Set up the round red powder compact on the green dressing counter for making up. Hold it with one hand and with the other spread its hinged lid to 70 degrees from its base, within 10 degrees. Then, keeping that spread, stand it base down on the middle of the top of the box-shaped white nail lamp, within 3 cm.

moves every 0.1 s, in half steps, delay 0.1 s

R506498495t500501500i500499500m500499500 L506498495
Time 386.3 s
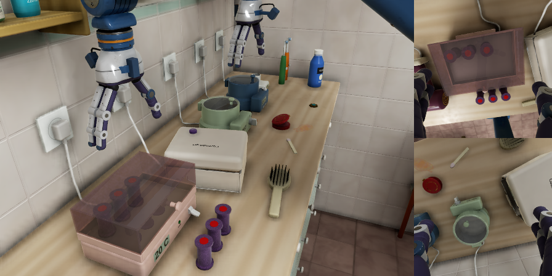C529 R527561482500600500440500420126t500425646i512574647m488574647e594481432 L460570391500600500560500580126t500575645i512426647m488426647e525484343

R511502507500498500500t500512500i500488500m500488500 L506496501502504504500
R526516519500494500500 L513498507505510506500
R544530534500488502500t500511499i500489499m500489499 L522498514507518509500
R557540544500482502500t500507499i500490499m500490499 L526496517509524513500
R566550553500478500500t500506500i500489500m500489500 L528496519512528515500
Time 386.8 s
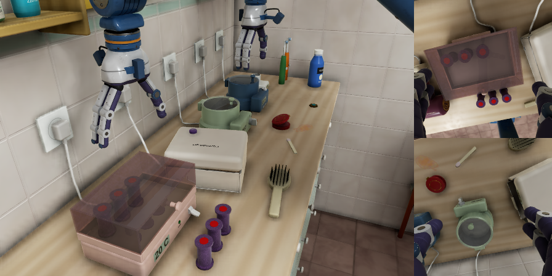C529 R532566487500600500445500416106t500438646i512561647m488561647e597481435 L462570394495600504567500574126t500575645i512426647m488426647e528481343

R570554557502476500500t500506500i500488500m500488500 L528496521514530517500
R573562559502472500500t500506500i500495500m500495500 L528498519514534517500
R571564559502472500500t500507500i500495500m500495500 L528500519514534517500
R570570557500470500500t500508500i500497500m500497500 L528498519514532517500
R568572555502470500500t500499500 L526498517514532517500
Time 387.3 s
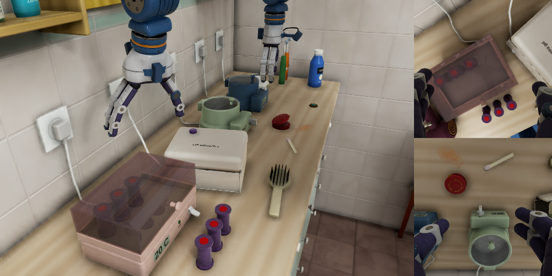C529 R549582503500600499467499406085t500447646i512549647m488549647e605486448 L468570400484597518585505552126t500575645i512426647m488426647e537473343

R562578550502472500500t500507501i500490500m500490500 L526498517514534517500
R557582544502474498500t500503500i500499500m500499500 L526498515514534517500
R550586537502476498500t500502500i500499500m500499500 L526500515514534517500
R539586528502478500500t500501499i500503500m500503500 L524500518512532515500
R530580519502484500500 L524500514512530515500
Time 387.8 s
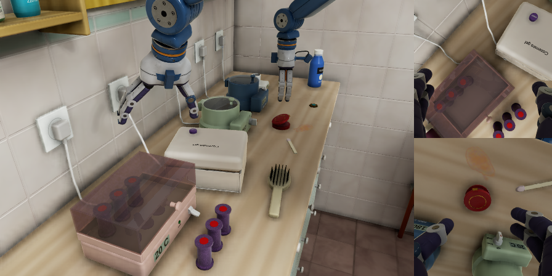C529 R562603516500600499492499400076t500452646i512545647m488545647e610499459 L473570405477591535595514527126t500575645i512426647m488426647e544469342

R519566508502490500500 L521498510509524513500
R512542501 L517498508509520509500
R510518497 L515500506507516505500
R508500495 L512500503504510504500
L510500499502506502500
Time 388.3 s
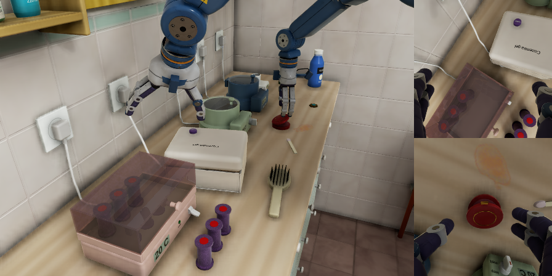C529 R564617518500600499499499400076t500453645i512546647m488546647e608510463 L476570409476586545597522511126t500575645i512426647m488426647e546468342

hold
hold
hold
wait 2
R510494495 L510498497
hold
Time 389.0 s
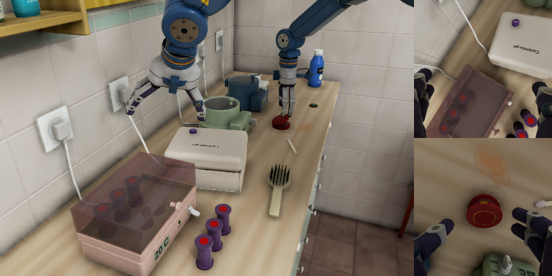C529 R564616518500600499499499400076t500453645i512546647m488546647e608510463 L476570409476586546597522509126t500575645i512426647m488426647e546468342

hold
hold
R508500497
R506514497
R506530495
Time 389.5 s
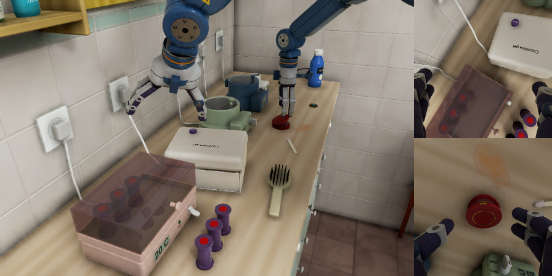C529 R564617518500600499499499400076t500453645i512546647m488546647e608510463 L477570409476586546597522509126t500575645i512426647m488426647e546468342

R505544493500502500500
R506548495
R506542495502502500500
R508534495
R507524493
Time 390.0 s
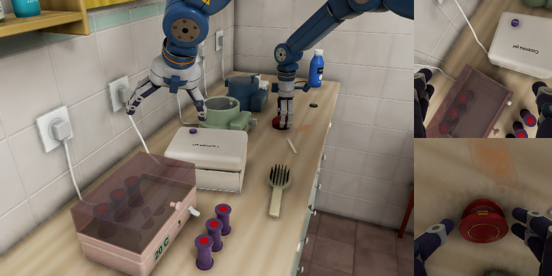C529 R563628517500600499498499400076t500453645i512546647m488546647e605518463 L477570409476586546597522509126t500575645i512426647m488426647e546468342

R508514495
R510506495
Rm500501500
Ri500501500
hold
Rt500506500i500494500m500494500 L506500499
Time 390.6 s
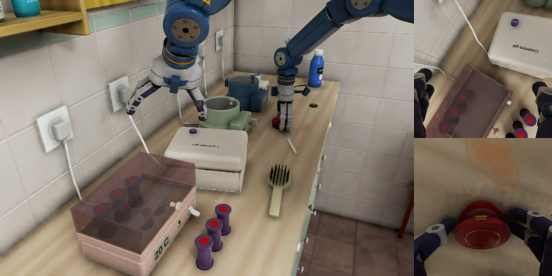C529 R563631517500600499498499400076t500452645i512545646m488545646e604521463 L477570408476586546597522509126t500575645i512426647m488426647e546468342

Rt500512500i500488500m500488500
R510502497
Rt500504500i500497500m500497500
Rt500513498i500490499m500491499
Rt500521496i500485498m500484498
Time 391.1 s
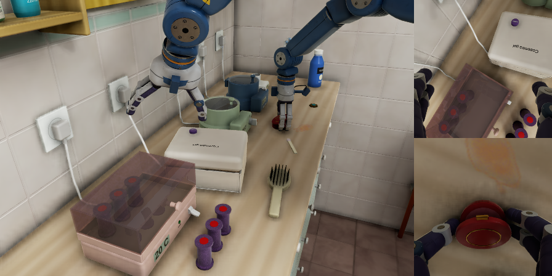C529 R563630517499600499498499400060t500461645i512538646m488538646e604521463 L477570408476586546597522509126t500575645i512426647m488426647e546468342

Rt500523495i500482497m500481497
Rt500523495i500481497m500478496
hold
Rt500521495m500480497
Ri500483498m500481497
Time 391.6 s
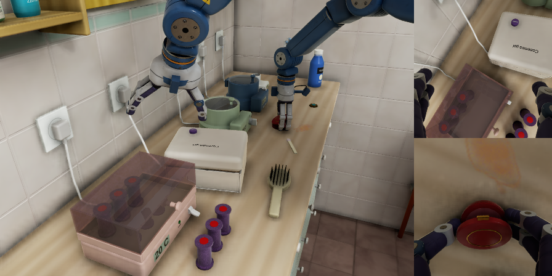C529 R563630517499600499498499400055t500464645i512535646m488537646e604521463 L477570408476586546597522509126t500575645i512426647m488426647e546467342

Rt500520496i500484498
Rt500519496m500482497
Ri500485497
R510498497m500483497 L510500503502506504500
R510492497t500518496 L513502507505512506500
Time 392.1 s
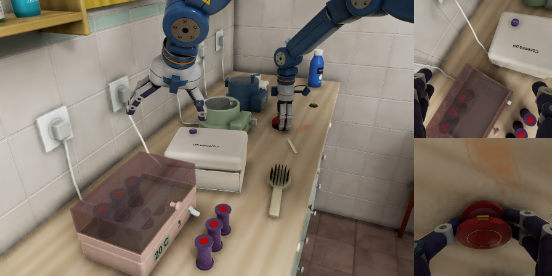C529 R563630517500600499498499400055t500463645i512535646m488536646e604521463 L477570408476586546597522509126t500575645i512426647m488426647e546467342

R510480497i500486498 L515502508507516507500
R508468497 L517502506509520509500
R505452493500504500500 L521500508511524513500
R505440489500508500500 L523500510512528515500
R499426488502516498500 L523502512512530515500
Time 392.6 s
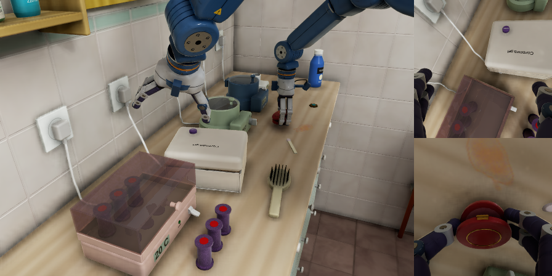C529 R563624516499600499496499400055t500463645i512535646m488536646e606516463 L479570412477580556595531494126t500575645i512426647m488426647e546467342

R494416485500526498500 L524502514514532517500
R490414479500534498500 L522502514514534517500
R485420475500538500500 L520500514514534517500
R483424472500538500500 L522500514514534517500
R481430470500538500500 L522500514514534519500
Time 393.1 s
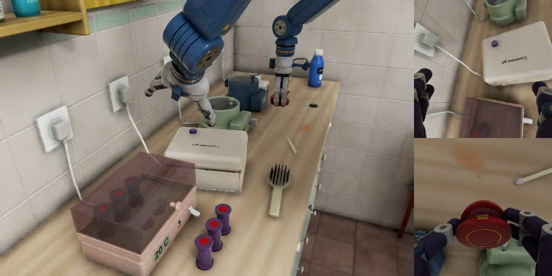C529 R559604512499600500471499404055t500463645i512535646m488536646e608501459 L483570416484570570584546473126t500575645i512426647m488426647e543468341

R479434470500538498500 L522502516514534519500
R477440468500538498500 L520502516514532517500
R474444467500538500500 L520500516514532517500
R472446465500538500500 L520500516514534517500
R472448465500538500500 L520498516514534517500
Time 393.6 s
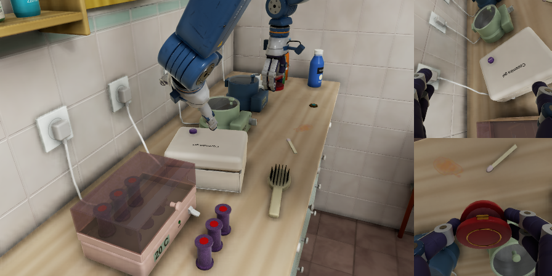C529 R551588504499600500440500420055t500463645i512535646m488536646e607490452 L488570421496560580565563457126t500575645i512426647m488426647e538472341

R472450465500538500500 L520500516514532517500
R470452463498538500500 L522500516514532517500
R468454463498538500500 L522498518514534517500
R468456461500538500500 L520498518514534517500
R466456459500538500500 L520498520514534517500
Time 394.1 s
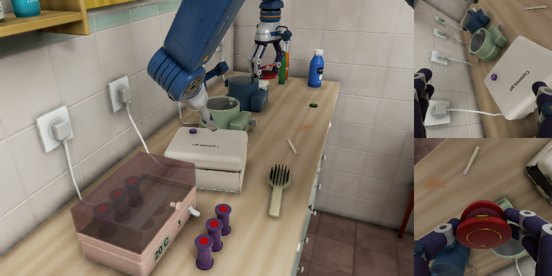C529 R542576495500600500417500445055t500463645i512535646m488536646e603484444 L493570427513550585539577449126t500575645i512426647m488426647e532477342

R463456458500536502500 L520498518514532517500
R463456456500538502500 L520498520514532517500
R461456456500538500500 L522498522514534517500
R459458454498538500500 L522498522514534517500
R455460450498536500500 L523498524514532517500
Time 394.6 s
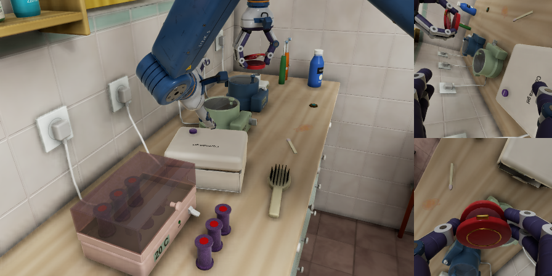C529 R531565485500600500403500476055t500463645i512535646m488536646e597480435 L497570433531544584511586451126t500575645i512426647m488426647e528483346

R454460449500536502500 L523496524514532517500
R456464446500534500500 L525496526514534517500
R464470449498528500500 L523496524512532517500
R471478455498524500500 L523496524512530515500
R480486464498518498500 L522496522511524511500
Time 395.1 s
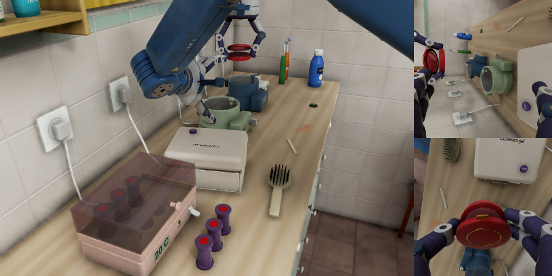C529 R518556472500600500400500506055t500463645i512535646m488536646e590481426 L502570439549541577484591461126t500575645i512426647m488426647e526491352

R492494477 L525494526507516507500
R504502485 L525494530505508506500
L520494520
L513494505502502500500
hold
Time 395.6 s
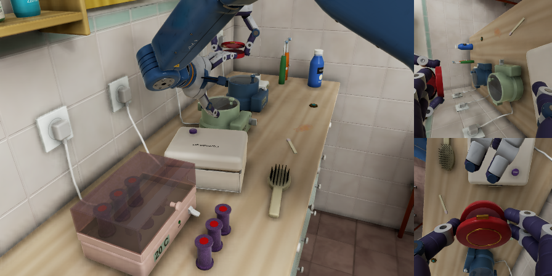C529 R515554469500600500401500512055t500463645i512535646m488536646e588483423 L507569446555541573475591467126t500575645i512426647m488426647e528496357

L504498496
hold
hold
hold
R515506492
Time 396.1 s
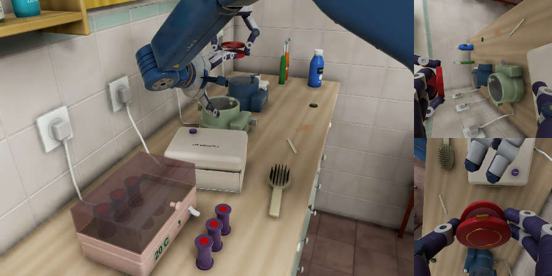C529 R515554469500600500401500511055t500463645i512535646m488536646e588483424 L506569446555540573476592468126t500575645i512426647m488426647e528496357

R515508492
hold
hold
hold
L511496505
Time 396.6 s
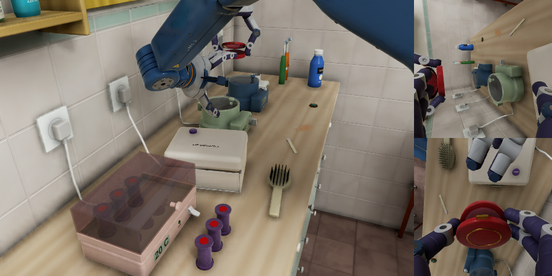C529 R515554470500600500401500511055t500463645i512535646m488536646e588482424 L506569446555540573476592468126t500575645i512426647m488426647e528496357

L518496514
L523496524498500500500
L523496528
L523494528
L523492526
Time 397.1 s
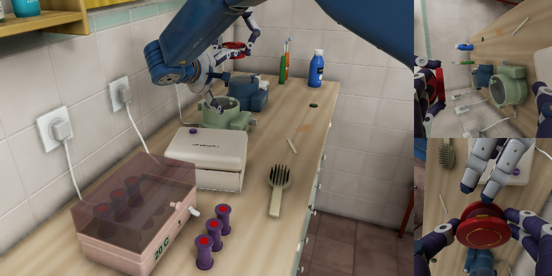C529 R515554470500600500401500511055t500463645i512535646m488536646e588482424 L510569451555541573476591467126t500575645i512426647m488426647e530497360

L518484522
L514474519
L512470519
L512472519
L510476517
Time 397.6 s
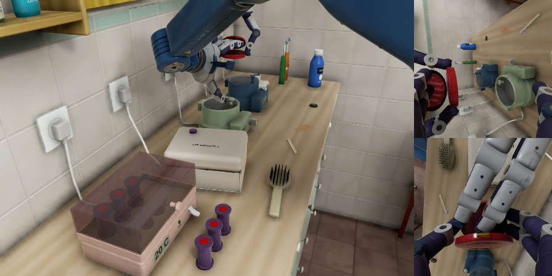C529 R515554470500600500401500511055t500463645i512535646m488536646e588482424 L512564458555541573475591467126t500575645i512426647m488426647e533498362

L510478515
L511482511
L511486507
hold
hold
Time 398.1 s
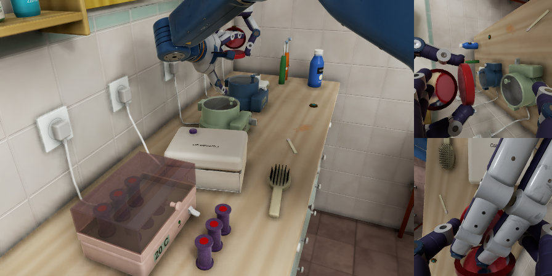C529 R515554470500600500401500511055t500463645i512535646m488536646e588482424 L512560463555541573476591467126t500575645i512426647m488426647e534499364

hold
L497496472
L485498449
L474498428
R511506487 L471496417
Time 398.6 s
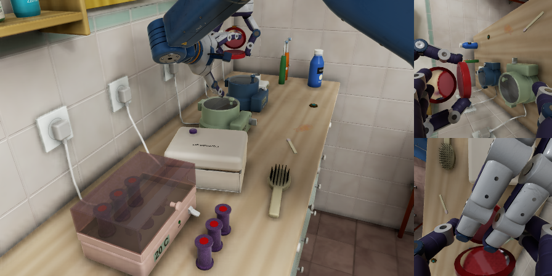C529 R515554470500600500401500511055t500463645i512535646m488536646e588482424 L509561457555541573476591467126t500575645i512426647m488426647e533497362

R504520479 L468492409
R495536470498500500500 L468490407
R486552459 L468488407
R481562452496500500500 L468486405
R476572444496500500500 L470484407
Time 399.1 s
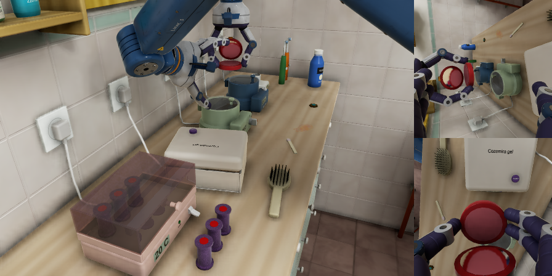C529 R512562464500600499401500512055t500463645i512535646m488536646e586484422 L500559434555541573476591467126t500575645i512426647m488426647e526488348

R474580442494500501500 L472484410
R472582443494500501500 L476484422
R474582444494500503500 L479486434
R478582448 L484488447
R483578454496500500500 L490490459
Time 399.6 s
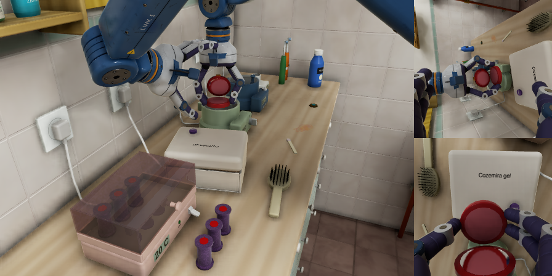C529 R504583451499600495401500512055t500463645i512535646m488536646e577494418 L493556414555541573476591467126t500575645i512426647m488426647e520483332

R490570461 L497494474
R497560472 L501496490
R506550481
R513542489498498500500
R515534490
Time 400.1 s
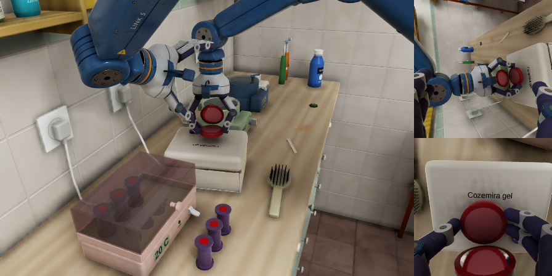C529 R499600445499600494401500512055t500463645i512535646m488536646e572505416 L492555410555541573476591467126t500575645i512426647m488426647e518482327

R515530490
R515522490
R515518490t500517497i500486497m500484498
R517514490
hold
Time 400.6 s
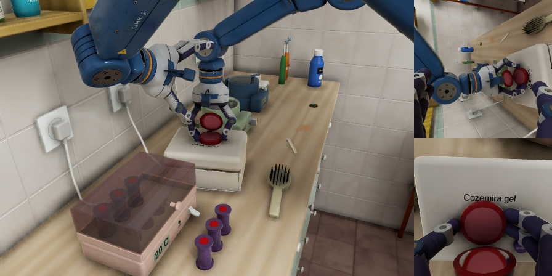C529 R499604445498600494401498512055t500463645i512535646m488536646e571509417 L492555409555541573476591467126t500575645i512426647m488426647e518482327

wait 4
L500500498
hold
hold
hold
R521510490t500509499i500493499m500493499
